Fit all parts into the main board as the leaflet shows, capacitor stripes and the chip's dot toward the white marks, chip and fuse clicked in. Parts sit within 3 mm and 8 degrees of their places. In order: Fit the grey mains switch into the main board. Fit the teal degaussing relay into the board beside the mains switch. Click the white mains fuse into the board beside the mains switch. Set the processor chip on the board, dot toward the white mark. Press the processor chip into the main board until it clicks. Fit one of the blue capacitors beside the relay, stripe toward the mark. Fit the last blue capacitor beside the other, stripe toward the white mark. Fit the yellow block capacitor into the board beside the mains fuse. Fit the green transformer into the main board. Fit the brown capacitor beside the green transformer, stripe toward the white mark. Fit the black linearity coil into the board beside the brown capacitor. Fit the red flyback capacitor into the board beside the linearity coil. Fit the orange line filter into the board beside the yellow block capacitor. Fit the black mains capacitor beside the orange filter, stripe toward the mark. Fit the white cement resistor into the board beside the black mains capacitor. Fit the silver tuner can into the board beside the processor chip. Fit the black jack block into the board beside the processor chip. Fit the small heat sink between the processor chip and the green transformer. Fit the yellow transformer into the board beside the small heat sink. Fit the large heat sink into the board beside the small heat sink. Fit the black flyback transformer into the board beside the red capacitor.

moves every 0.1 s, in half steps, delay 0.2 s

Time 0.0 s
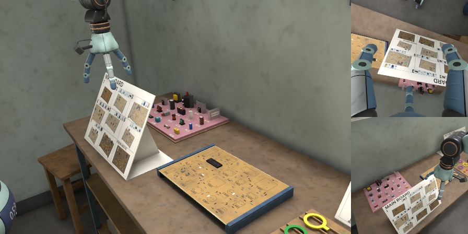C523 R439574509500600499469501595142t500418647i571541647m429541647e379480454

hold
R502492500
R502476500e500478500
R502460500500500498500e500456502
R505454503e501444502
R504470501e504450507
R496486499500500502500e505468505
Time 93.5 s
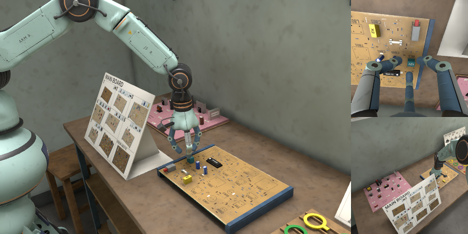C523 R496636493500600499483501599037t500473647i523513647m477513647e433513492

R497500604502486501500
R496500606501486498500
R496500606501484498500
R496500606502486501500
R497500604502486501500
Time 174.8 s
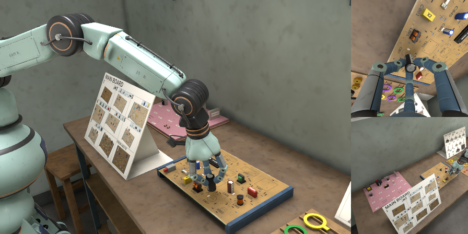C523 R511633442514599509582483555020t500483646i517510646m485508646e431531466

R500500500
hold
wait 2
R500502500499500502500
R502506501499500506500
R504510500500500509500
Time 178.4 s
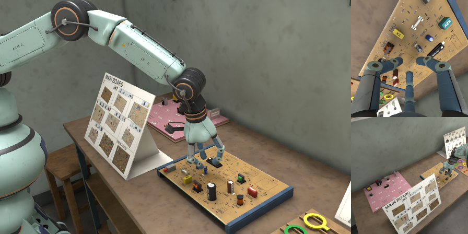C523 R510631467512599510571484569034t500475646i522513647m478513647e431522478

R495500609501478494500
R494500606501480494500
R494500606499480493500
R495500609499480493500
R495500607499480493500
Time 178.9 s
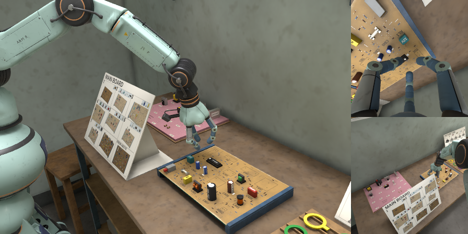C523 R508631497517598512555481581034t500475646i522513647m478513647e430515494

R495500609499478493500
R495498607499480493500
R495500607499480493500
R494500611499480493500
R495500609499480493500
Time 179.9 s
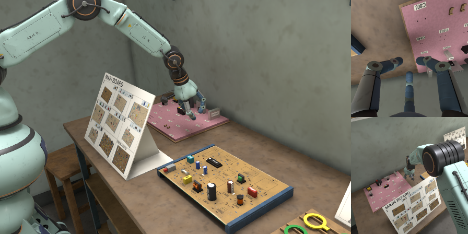C523 R506631556524596516517480596034t500475646i522513647m478513647e426515524

R493506608497480492500
R495510600497482492500
R496518588499484493500
R496524561500488496500
R498528526499494497500
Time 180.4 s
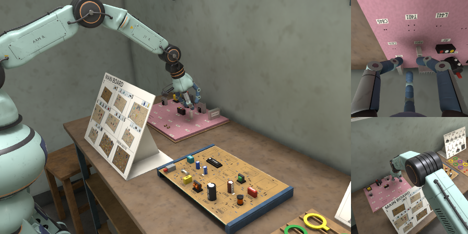C523 R504633585528594517498483598034t500475646i522513647m478513647e423523539

R499524506
hold
hold
hold
hold
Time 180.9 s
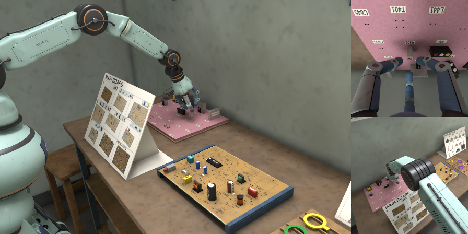C523 R504638591529594518494483598034t500475646i522513647m478513647e424530543

hold
R502514501t500512500i490494500m510494500
R502526501
R502528501t500511500i490494500m510494500
R500522500t500503499i494497498m505497498
Rt500505497i492494495m507496496
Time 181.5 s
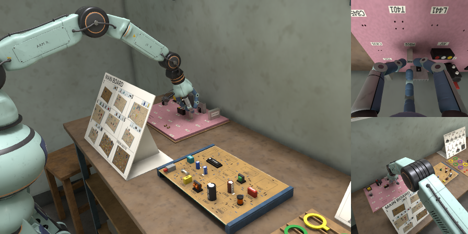C523 R504641591529594518494483598016t500485647i515509647m486508647e424532543

R500504500t500506496i492493494m507496495
R500502500t500508496i493492495m507496496
hold
Rt500507497m502499499
Ri495491496
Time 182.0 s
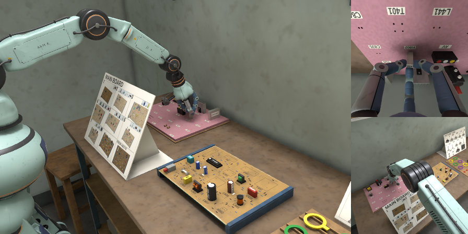C523 R504644591529594518494483598008t500486646i511509646m493504643e425534544

Rt500505498i498493498m499500501
hold
Ri498493498
Rt500506498i497492498m501500500
hold
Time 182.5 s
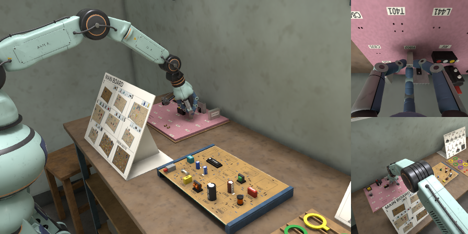C523 R504644591529594518494483598009t500486646i512509646m493504644e425534544

hold
R500480500t500506497i496492496
R500456496i496491496m501499499
R502428483
R504414466t500507497i495491496m501499499
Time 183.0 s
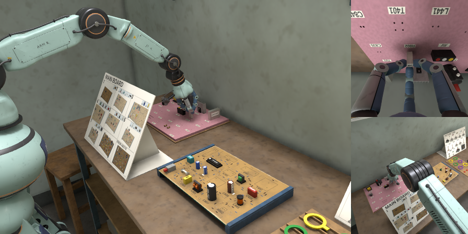C523 R504641591529594518494483598009t500486646i513508647m493504644e424533543

R505424440i494491496m502499499
R506444416499498502500i493491496
R508472399
R510488391
R512498392
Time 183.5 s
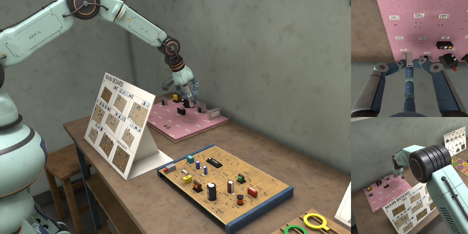C523 R505622575529594518493483598008t500486646i513508647m494504643e422515535

R510500391
R510500391
R510500391
R510500391
R510500391
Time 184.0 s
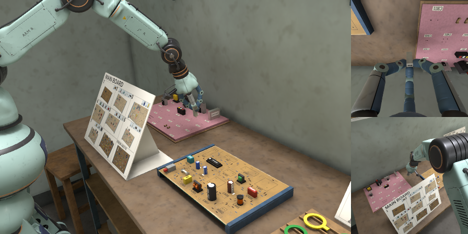C523 R508622546529594519493483598008t500486646i513508647m494504643e424508520

R510500391
R510500391498498499500
R510500391
R509502393500500500500
R510500391
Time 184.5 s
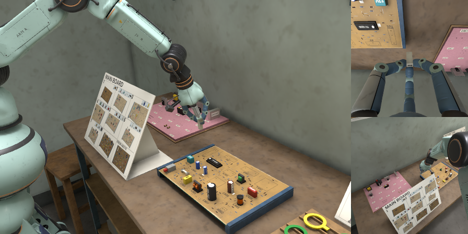C523 R511622516529594519492483598008t500486646i513508647m494504643e425507505

R510500391i494490495
R509500393
R510500391
R510500391
R510500391498500499500
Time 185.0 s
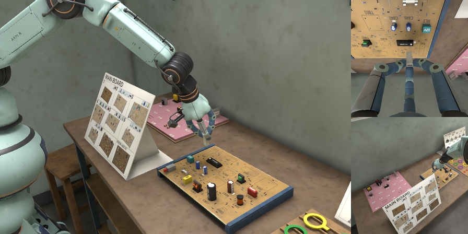C523 R513622486528594519492482598008t500486646i513507647m494503643e427510489

R509500393
R509500393
R511500389
R512504392
R510516395501498498500
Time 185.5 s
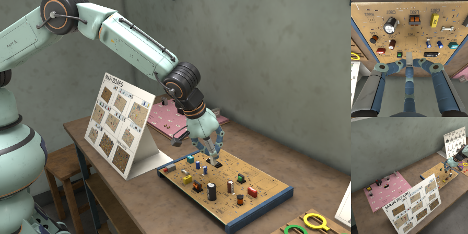C523 R516622456529594519492483598008t500486647i513507647m494503643e428517473

R508530403
R507548428
R505560453
R504554479
R503538495m501498499
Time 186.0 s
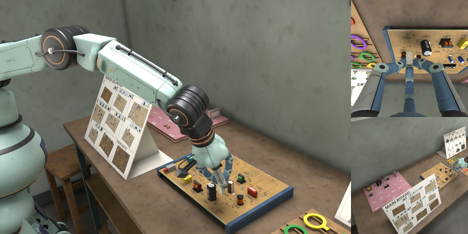C523 R518630432529594520491482598008t500486647i513507647m494503643e429536458

R500520500
hold
hold
hold
hold
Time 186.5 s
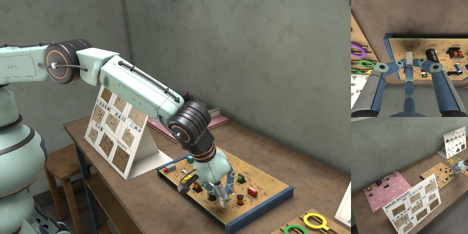C523 R519637430529594519491482598008t500486647i513507647m494503643e429545456

R502502501501500503500
R504506502503500508500
R504510502503500513500
R502510501
R499510502
R499508502
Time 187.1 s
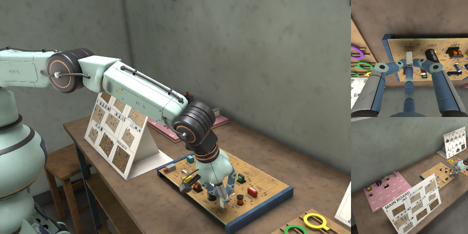C523 R519638430524595521492481598008t500486647i513507647m494503643e430553456

R500506500
R500508500
R500506500
R500504500
hold
